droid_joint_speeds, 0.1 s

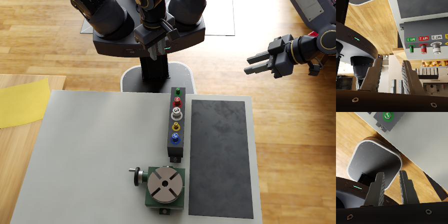R joints -42 29 0 91 -16 75 13, 384 23 214, -1 -1 -100, 57 -82 0, 22. L joints 17 36 -4 61 19 108 47, 475 287 216, -31 -68 -67, 89 -45 5, 30. Torso joints 505. Camera 957 19 874, -48 2 -88, 12 99 -5

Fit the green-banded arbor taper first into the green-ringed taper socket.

done
